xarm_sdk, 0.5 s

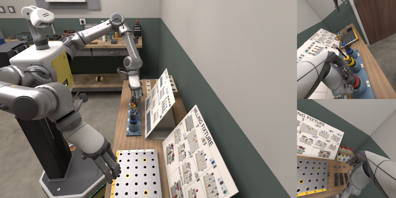R 412 -619 294, 0 0 -100, 81 -59 0, 104, tips 9 -10 133, 25 112 135, 7 113 135, -11 113 131. L 520 -6 124, 0 0 -100, -24 97 0, 45, tips 14 -20 134, 25 -82 135, 7 -81 135, -12 -82 132. Base. Camera 524 -953 735, 8 83 -55, 100 -10 0
right.set_servo_cartesian([412.2, -618.6, 293.7, -179.9, 0.0, 53.8])
right.set_gripper_position(850)
right.move_thumb(8.8, -10.0, 133.1)
right.move_index(24.9, 112.3, 134.9)
right.move_middle(6.5, 112.7, 135.3)
right.move_ring(-11.4, 113.1, 131.3)
left.set_servo_cartesian([520.0, -5.7, 124.4, 179.7, -0.2, -166.4])
left.set_gripper_position(369)
left.move_thumb(13.6, -20.1, 134.2)
left.move_index(24.8, -81.6, 135.4)
left.move_middle(6.9, -81.0, 135.2)
left.move_ring(-11.5, -81.9, 131.6)
base.move(0.0, 0.0, 0.0)

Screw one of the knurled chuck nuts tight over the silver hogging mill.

right.set_servo_cartesian([412.8, -617.6, 294.1, -179.9, 0.0, 53.8])
left.set_servo_cartesian([520.9, -4.4, 123.7, 179.4, -0.2, -202.8])
left.set_gripper_position(168)
left.move_thumb(15.7, -43.5, 129.8)
left.move_index(24.0, -68.4, 133.8)
left.move_middle(5.8, -72.5, 133.8)
left.move_ring(-11.5, -73.1, 131.6)
base.move(0.1, 0.0, 0.0)
